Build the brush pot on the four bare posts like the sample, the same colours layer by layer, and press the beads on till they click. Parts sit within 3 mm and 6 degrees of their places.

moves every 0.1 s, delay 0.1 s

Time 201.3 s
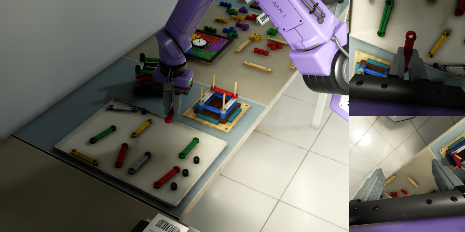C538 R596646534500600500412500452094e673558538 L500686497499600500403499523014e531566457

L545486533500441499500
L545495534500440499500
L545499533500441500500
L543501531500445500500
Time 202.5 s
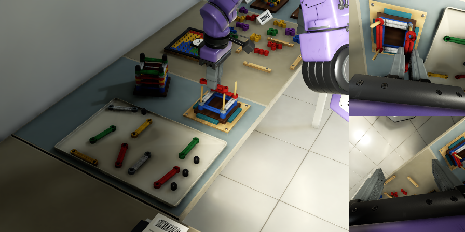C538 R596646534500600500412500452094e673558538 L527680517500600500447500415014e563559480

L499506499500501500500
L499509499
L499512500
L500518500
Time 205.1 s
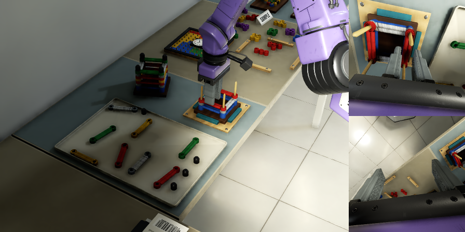C538 R596646534500600500412500452094e673558538 L526691517500600500446500416024e557565487

L479467493500520500500
L462479489500533500500
L449490486500544500500
L441499483499551500500
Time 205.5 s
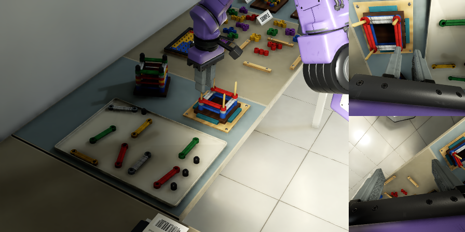C538 R596646534500600500412500452094e673558539 L520681515500600500429500429024e556559477

L439505482499554500500
L439516482500554500500
L440529482500554500500
L441541482500552501500
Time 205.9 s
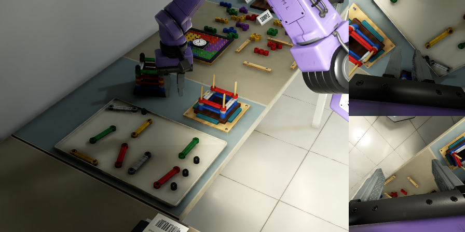C538 R596646534500600500412500452094e673558539 L496683508501600500400501495024e537564467

L445546483500549501500
L458538487500537501500
L473525492500524501500
L488511497
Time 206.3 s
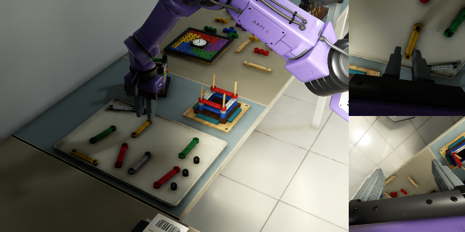C538 R596646534500600500412500452094e673558539 L478697502501600499412501548024e519581460

L496504500501504501500
hold
hold
L500500500500500500500
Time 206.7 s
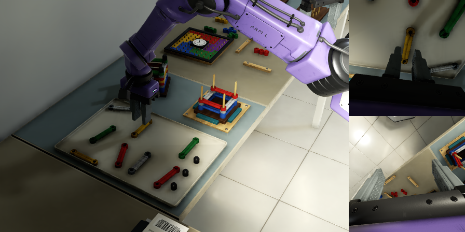C538 R596646534500600500412500452094e673558539 L476699502500600500415500553024e517584459

L501501500
L501506500
L501512500
L500517500
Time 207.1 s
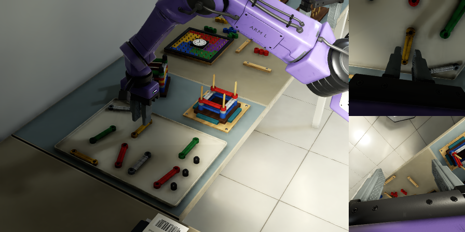C538 R596646534500600500412500452094e673558538 L476700502500600500415500553024e516584459

L499518501
L500515501
L500510500
L501505500
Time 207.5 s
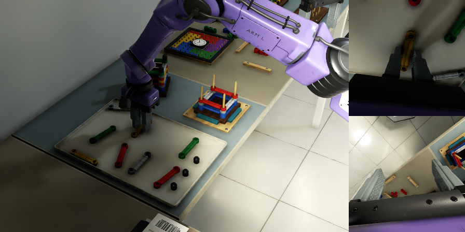C538 R596646534500600500412500452094e673558538 L476706502500600500415500553024e515588461

L500502500500500500487
hold
hold
hold
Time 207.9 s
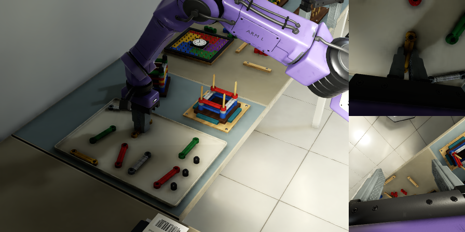C538 R596646534500600500412500452094e673558538 L476707502500600500415500553015e515589462

L500499500500500500495
L500495500
L501488500
L504473502
L509459505
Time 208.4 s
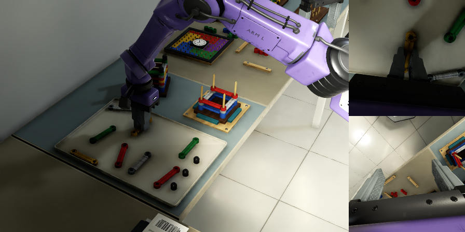C538 R596646534500600500412500452094e673558538 L476706502500600500415500553014e515588461

L524448513
L540446522
L555454530
L562466534
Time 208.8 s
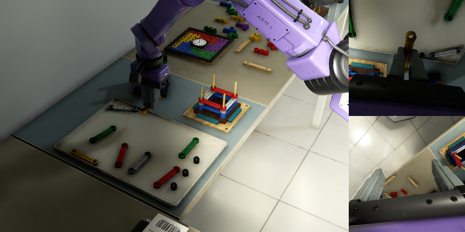C538 R596646534500600500412500452094e673558538 L486687507500600500415499553014e522576459

L565481536
L565492537
L564498536500501500500
L560501533
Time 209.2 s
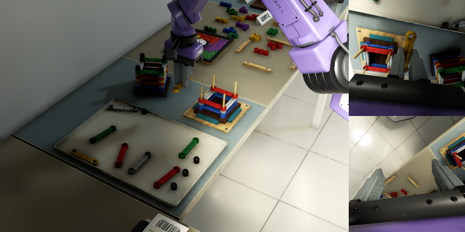C538 R596646534500600500412500452094e673558538 L508680520500600500415500553014e534566466

L546501525
L530501516
L515500508
hold
